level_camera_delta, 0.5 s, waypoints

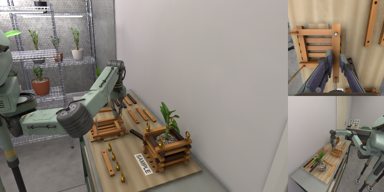R -129 523 943, 0 100 0, 92 0 39, 17. Base. Camera 1454, 1 41 91, 100 -2 0

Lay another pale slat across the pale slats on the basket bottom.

R500543500500500500492 B500500500
